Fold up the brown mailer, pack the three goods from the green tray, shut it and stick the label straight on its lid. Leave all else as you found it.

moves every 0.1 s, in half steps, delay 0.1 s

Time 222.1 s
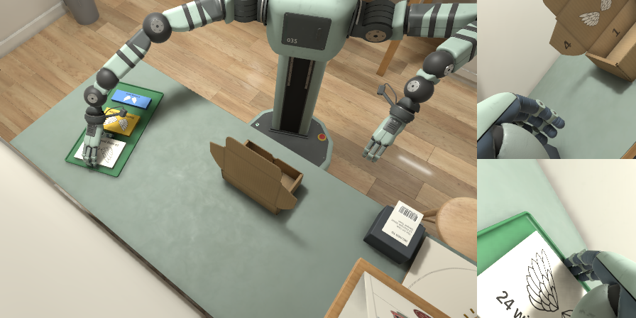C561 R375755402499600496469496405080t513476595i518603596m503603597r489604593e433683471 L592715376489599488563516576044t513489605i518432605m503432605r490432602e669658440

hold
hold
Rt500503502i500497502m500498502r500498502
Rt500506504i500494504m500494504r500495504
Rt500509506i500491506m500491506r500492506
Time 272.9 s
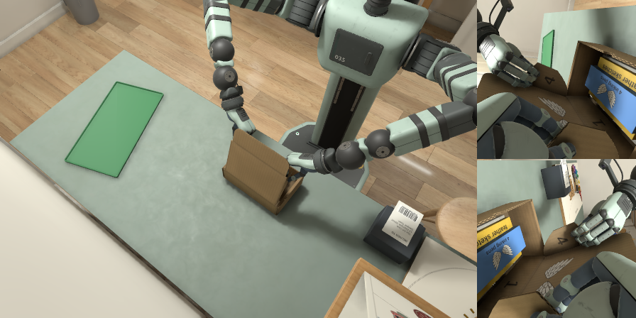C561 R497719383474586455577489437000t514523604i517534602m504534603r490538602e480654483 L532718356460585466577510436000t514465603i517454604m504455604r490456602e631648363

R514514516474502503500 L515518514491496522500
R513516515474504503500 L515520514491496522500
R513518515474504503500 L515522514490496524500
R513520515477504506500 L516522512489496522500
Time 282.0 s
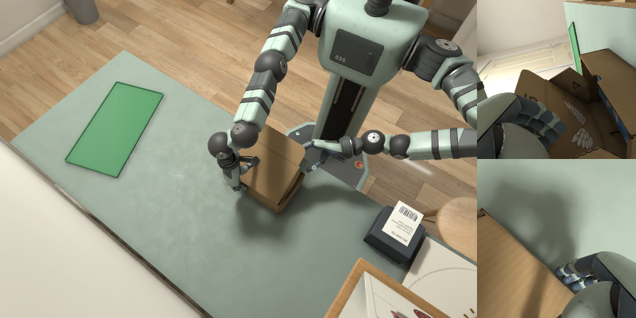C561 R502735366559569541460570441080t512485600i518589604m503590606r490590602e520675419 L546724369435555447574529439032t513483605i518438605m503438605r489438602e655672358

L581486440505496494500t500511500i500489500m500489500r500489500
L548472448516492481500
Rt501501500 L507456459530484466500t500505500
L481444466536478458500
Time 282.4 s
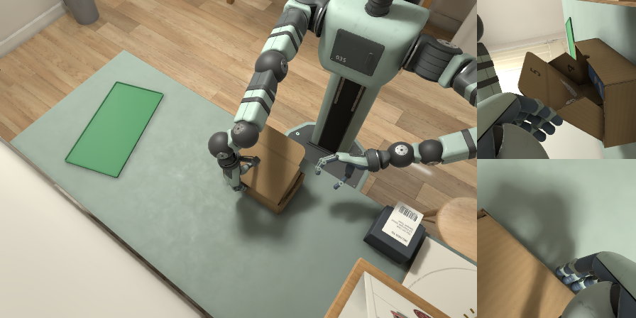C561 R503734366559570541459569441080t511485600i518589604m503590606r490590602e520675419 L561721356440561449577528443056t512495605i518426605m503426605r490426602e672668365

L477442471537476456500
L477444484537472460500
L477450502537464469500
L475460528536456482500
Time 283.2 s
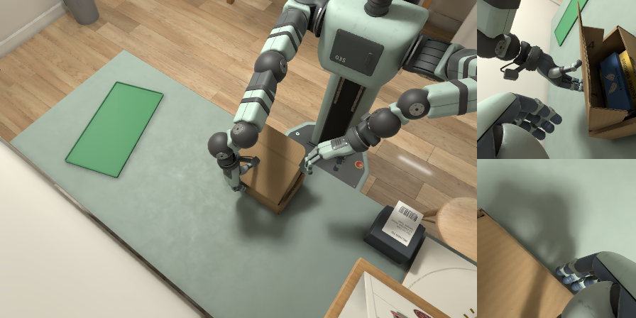C561 R503735366559570541460569441080t512486600i518589604m503590606r490590602e520675419 L553704359490596475599511501060t512497605i518425605m503424605r490424602e648637371

L473480569525444503500
L466486573524444505500
L457496577521442506500
L440522580512448508500
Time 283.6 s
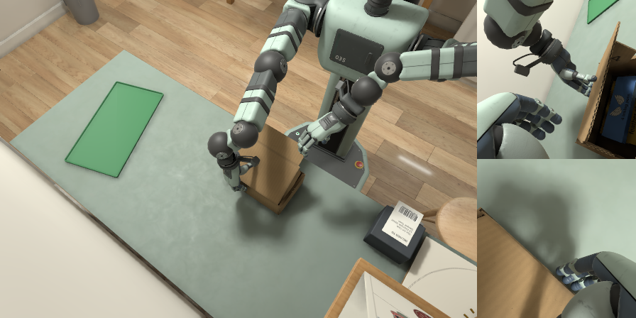C561 R502735366559570541460569441080t512486600i518589604m503590606r490590602e520675419 L547701374494599489590510543060t512497605i518425605m503424605r490424602e634626380

L423550580500456509500e344500568
L439564570496472509500e364518558
L475562555497486505500e412522539
L508558538499494502500e445522517
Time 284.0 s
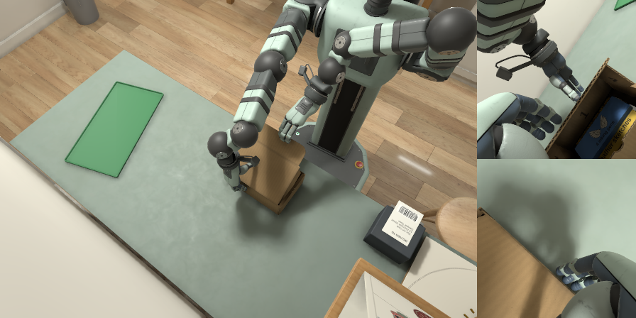C561 R502735366559569541460570441080t513486600i518589604m503590606r490590602e520675419 L534709390491599490571513569060t512497605i518424605m503424605r490424602e606624394

Rt500502503 L521558530e455530500
Rt500503503 L522560527e459532497
Rt500503502 L518562522
Re494494504 L513544515
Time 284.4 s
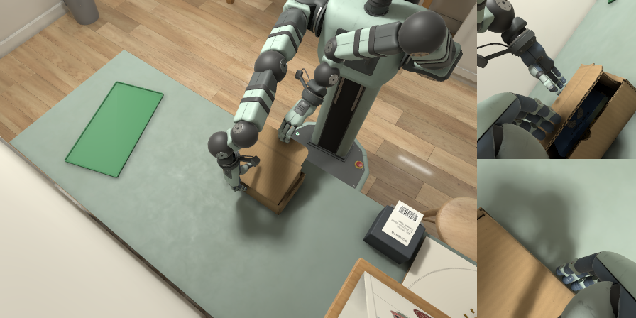C561 R503735366559570541459569440080t513488603i518589604m503590606r490590602e520675419 L536721397490599490569514571061t512497605i518424605m503423605r490424602e595630397

Re479476510 L505518507
Re474466516
Re476468517 Lm501502501
R503498504e478476514
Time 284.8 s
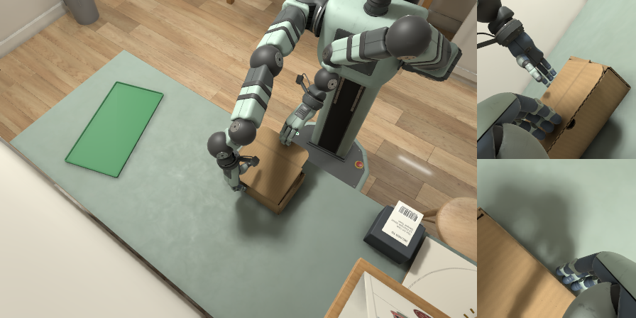C561 R502735366559569541460569440080t513490603i518589604m503590606r490590602e516671421 L537727399490599490570514570061t512497605i518424605m503423605r490424602e591632398

Re485480513
R503500504499500502500e488480512 L503504504m500502500
R504500500493496505500e487478513 L505528507
R505502498487494509500 L509552509
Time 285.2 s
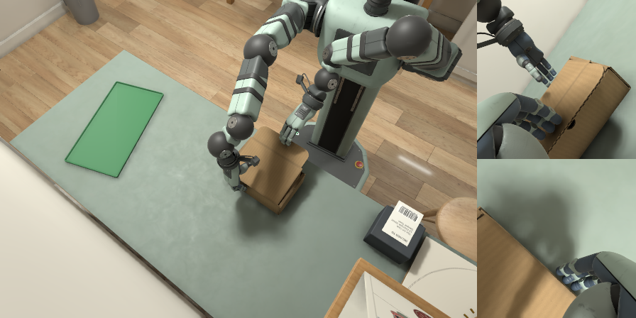C561 R503735366559570541459569440080t513490603i518589604m503590606r490590602e512665425 L537728399490599490569514571060t512497605i518424605m504424606r490424602e591632399

R507504504482496513500 L509556509e464546491
R507504508479498516500 L507550508e468554484
R508504511479500516500 L506544505m500502499e473550482
R509506509479500514500 L506540505e480546481
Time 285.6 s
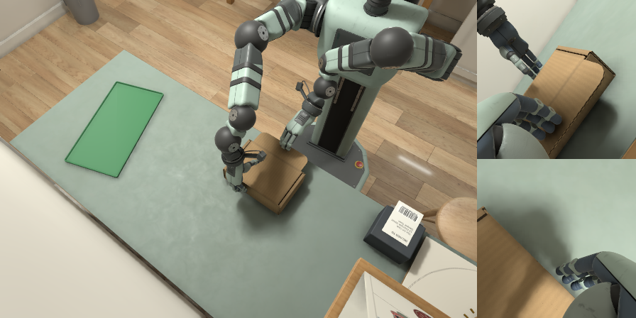C561 R503736366550579534456557431080t513490603i518589604m503590606r490590602e506658432 L538738400490599490570514570060t512497605i518424605m503424605r490424602e584641398

R506502505486500511500 L504540502e485548477
R504502502 L500536496e488544479
L494530486m500499501e494534481
L492524480i501498500m500497501
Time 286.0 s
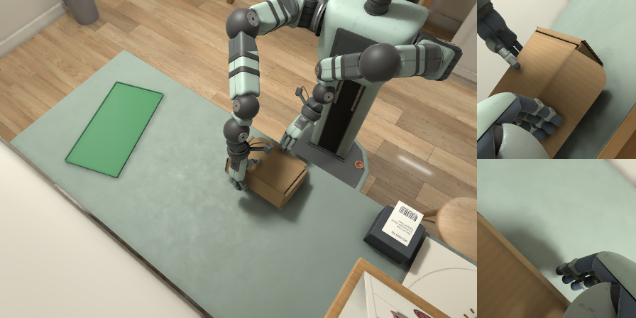C561 R504737367544586525451547426080t513490603i518589604m503590606r490590602e501655437 L539745401490599489570515570058t512497605i517426605m503427604r490425602e580650395

L495512487500498500500r500499500
Li500499500
Rm500499500
Lm500497501
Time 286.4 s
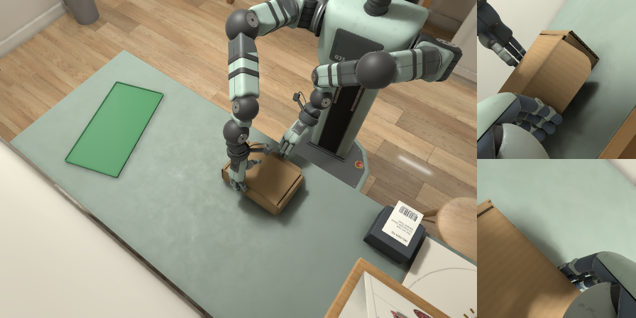C561 R504737367544586526451547426080t513490603i518589604m503591605r490590602e501655437 L537748399490599489569515571059t512497605i518425605m504426605r490425602e580652394

Rm500498500 Lm500496501r499499500
L503498499
Ri499499500m500498500 L513488511m499496500
L522476527m499496500
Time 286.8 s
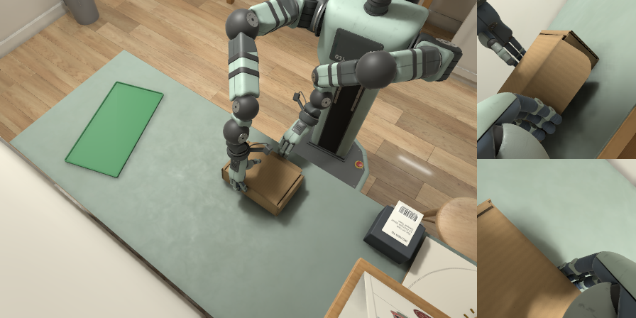C561 R504737367544586526451547426080t513490603i518590604m503591605r490590602e501655437 L537748399490599489569515571059t512497605i518424605m504426605r489424602e579652394

Rm500498500 L528468534r501500500e504482511
Rm500498500 L528464534e506482505
Rm500498500 L518456522e515472501
L508452511m500502500e523458503
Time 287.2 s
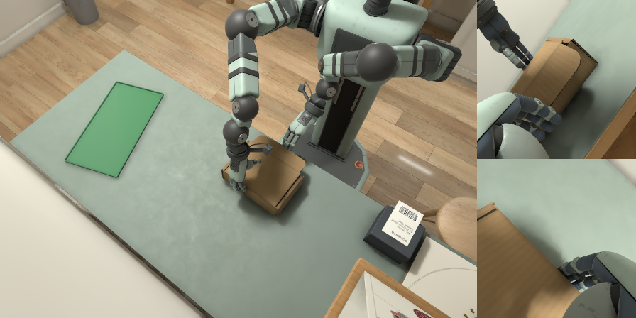C561 R504737367544586526452547426080t513490603i517589604m503590605r490590602e501655437 L542743405490599489569515571061t512497605i518424605m503422605r490424602e580649397

Re506498496 L504470504e517468502
Ri501500500 L504488502e510486498
Le503498495
hold
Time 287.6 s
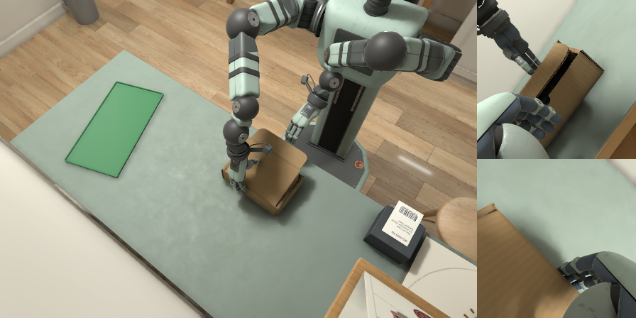C561 R504737367544586526452547426080t513489603i517589604m503589605r490590602e501655437 L543736406490599489569515571060t512497605i518424605m503424605r490424602e583643399

L502498501
R501498503500504500500 L502492492500504500500e516486490
R500498504500506500500m500499501 L499484484500508500500e529480478
R500498504 L493488479
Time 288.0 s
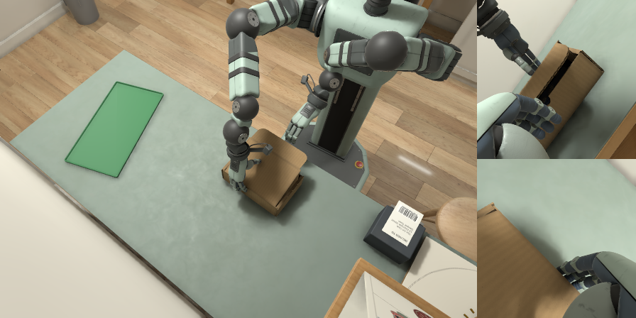C561 R504737367545586525451547427080t513489603i518589604m503589605r490590602e501655437 L543736405490599489570515570060t512497605i518424605m503424605r490424602e584641398

R501498503501502498500 L487498476
R498498499507502495500 L485504477499500502500
R499496497514500489500 L483508476496500504500m501498500
R500496496521500484500m500496501r500499501 L483510476494500508500m501496500
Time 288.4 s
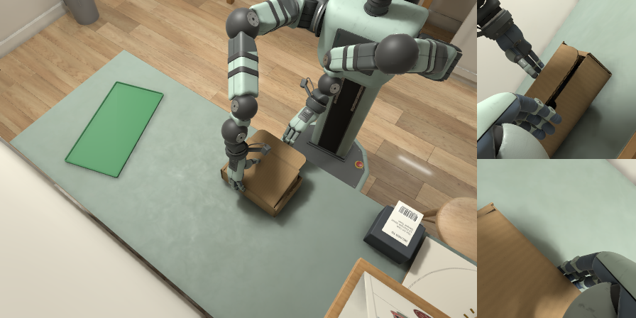C561 R503737367547585525450549429080t513489603i518591603m503592605r490591602e501655437 L540735401490599489572515568058t512497605i518424605m503428605r490425602e587641394

R501496494524500483500i500498501 L483510476491500509500m501494500
R503496495522500482500i500497501m500494501 L483512476491500509500r499498500
R504496497519498485500 L484510479491500509500m501493499r499498500
R504498500512498490500i500497501m501494501 L485508481491500509500m500493499r499498500
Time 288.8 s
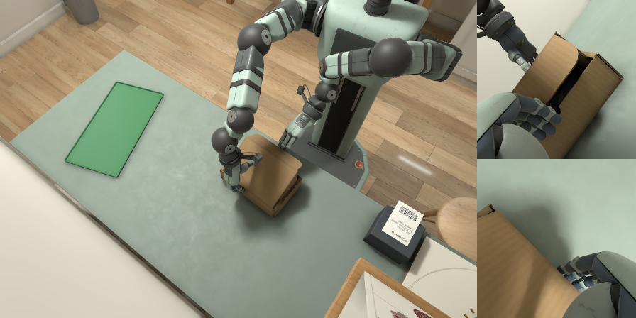C561 R502735366556574537456564437080t513489603i518591604m503592605r490591602e509661428 L536737396484597484570523567058t512497605i518424605m503428606r490425602e584644394

R509498504m501494501r500498501 L487506482491500509500m500493499r500499500
Rm501494501 L489504486492500507500m500494500
Rt500505502m500496501 L492502489495500506500r500501500
R507500504t500506502i500498501r500498500 L495498493
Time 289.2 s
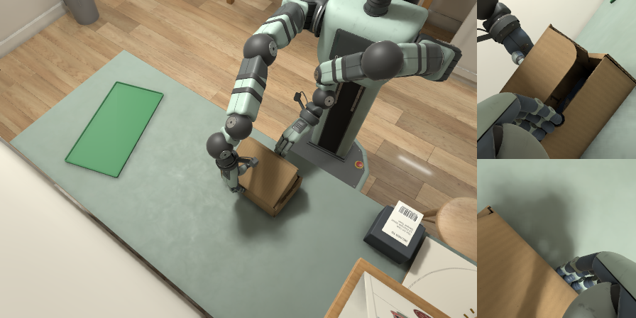C561 R501735365559570540459569440080t513489603i518589604m503591605r490591602e513665425 L533739392478595478569531566060t512497605i518424605m503425605r489423602e581647396

Rt500507502i500498501
Ri500497501
Rt500507502 Lm500494500
L499498497
